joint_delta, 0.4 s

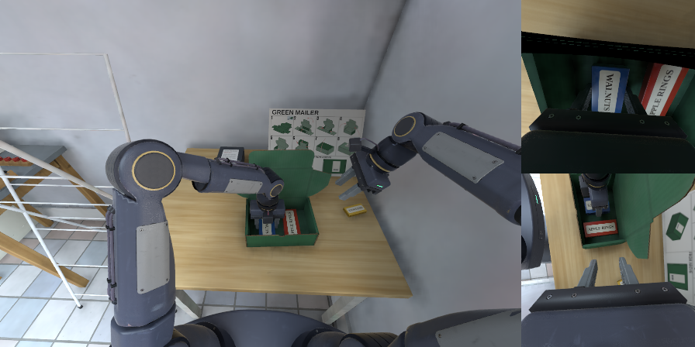R joints -5 6 -7 94 3 72 -95, 432 -219 1021, 13 38 -92, 99 -1 14, 40. L joints -22 44 12 97 -32 55 58, 431 -5 819, 0 0 -100, 7 -100 0, 57. Torso joints 412. Base. Camera 55 2 1430, 73 3 -69, 4 -100 0

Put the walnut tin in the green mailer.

R489497485523451438704500 L500501500500500500500517 B500500500
